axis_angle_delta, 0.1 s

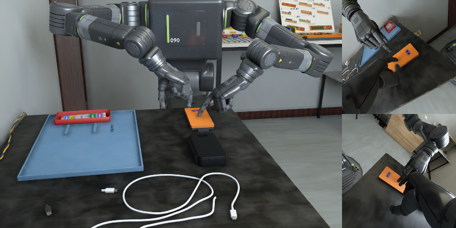R 459 -21 807, 0 0 -100, -16 99 0, 43, tips 15 7 124, 15 86 125, 7 43 74, -10 41 66, -22 39 60. L 453 129 764, 0 1 -100, -17 99 1, 0, tips 33 -77 94, 30 -122 115, 6 -41 64, -10 -37 59, -22 -37 55. Base. Camera 1502 32 1161, -94 -6 -35, -6 100 -1

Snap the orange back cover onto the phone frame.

right position: 0.1 0.0 0.0; rotation: 0.04 0.99 -0.14 0.1; gripper: 4.2; thumb: 0.0 0.0 0.0; index: 0.0 0.0 0.0; middle: 0.0 0.0 0.0; ring: 0.0 0.0 0.0; little: 0.0 0.0 0.0
left position: -0.3 0.5 -1.9; rotation: 0.99 0.16 -0.02 5.7; thumb: 0.0 0.0 0.0; index: -0.5 3.3 1.1; middle: 0.0 0.0 0.0; ring: 0.0 0.0 0.1; little: 0.0 0.0 0.0
base: 0.0 0.0 0.0
